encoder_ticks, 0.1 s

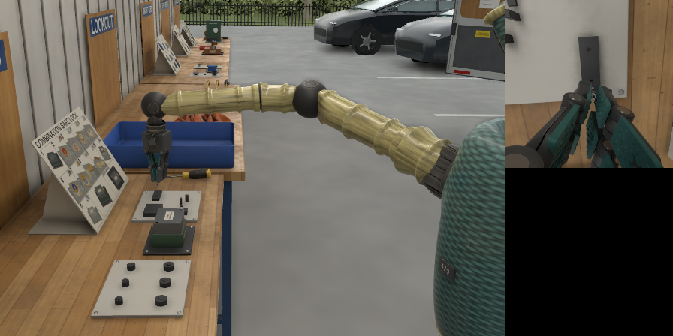R joints -64 118 -126 61 106 86 -69, 790 -765 69, -1 0 -100, 89 -46 0, 8. Torso joints 546. Base. Camera 745 859 660, -15 -93 -33, -99 15 2
1325,3386,614,2737,3252,3024,1266,8,546,0,0,2048

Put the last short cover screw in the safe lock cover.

1357,3390,615,2749,3250,3053,1262,0,545,0,0,2048
